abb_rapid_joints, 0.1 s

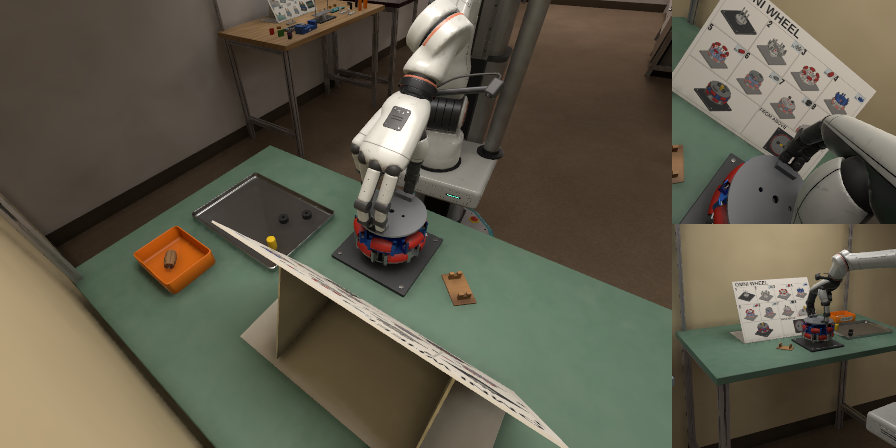R joints -9 -4 103 -28 53 9, 622 64 137, 1 -1 -100, 99 -13 1, 102, tips 21 5 177, 33 128 178, 9 128 178, -14 61 79, -31 60 72. Torso joints 299. Camera 1068 231 555, -59 -40 -71, -52 85 -5
MoveAbsJ [-8.5,-3.6,103.0,-28.4,52.6,9.0], vmax, fine, tool0;
g_MoveTo 102.0;
Set_thumb [21.1,4.6,176.7];
Set_index [33.5,127.6,178.0];
Set_middle [8.7,128.1,177.6];
Set_ring [-14.0,61.4,79.3];
Set_little [-31.2,59.6,72.0];
Set_torso [299.2];

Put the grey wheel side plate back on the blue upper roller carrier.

MoveAbsJ [-8.8,-3.4,103.5,-29.4,52.0,9.9], vmax, fine, tool0;
g_MoveTo 87.3;
Set_thumb [22.9,38.1,174.7];
Set_index [32.5,111.2,178.0];
Set_middle [8.2,111.4,176.3];
Set_ring [-14.1,61.8,79.1];
Set_little [-30.7,59.6,72.0];
